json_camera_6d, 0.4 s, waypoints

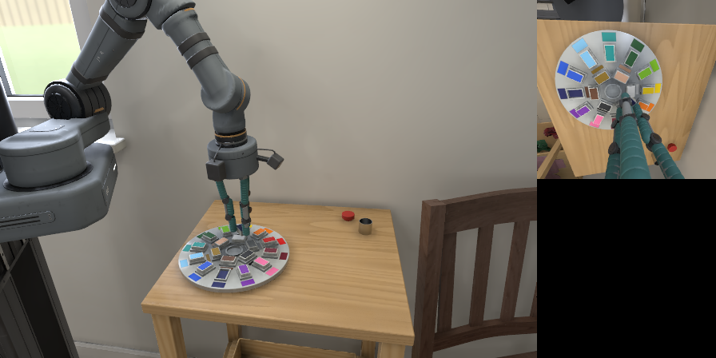R -59 104 838, 7 90 44, -51 -35 79, 23. Base. Camera 500, -4 -91 -41
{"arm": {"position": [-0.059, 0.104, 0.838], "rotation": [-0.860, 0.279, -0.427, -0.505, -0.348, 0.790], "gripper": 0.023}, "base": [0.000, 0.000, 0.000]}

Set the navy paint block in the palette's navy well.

{"arm": {"position": [-0.087, 0.145, 0.764], "rotation": [-0.994, 0.104, -0.042, -0.081, -0.407, 0.910], "gripper": 0.020}, "base": [0.000, 0.000, 0.000]}
